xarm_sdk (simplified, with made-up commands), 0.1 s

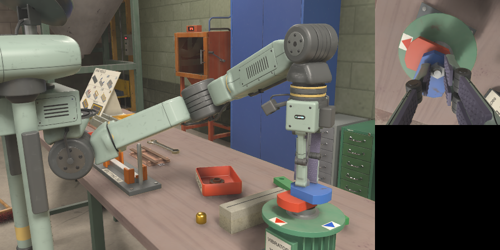R 522 -494 203, 0 0 -100, 91 41 0, 18. Base. Camera -36 -959 469, 52 82 -23, 84 -54 -2
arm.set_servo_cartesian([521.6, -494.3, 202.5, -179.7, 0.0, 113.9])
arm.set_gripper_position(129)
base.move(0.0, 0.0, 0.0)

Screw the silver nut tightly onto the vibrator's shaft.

arm.set_servo_cartesian([522.8, -494.8, 202.5, -180.2, 0.0, 113.4])
arm.set_gripper_position(258)
base.move(0.1, -0.1, 0.0)
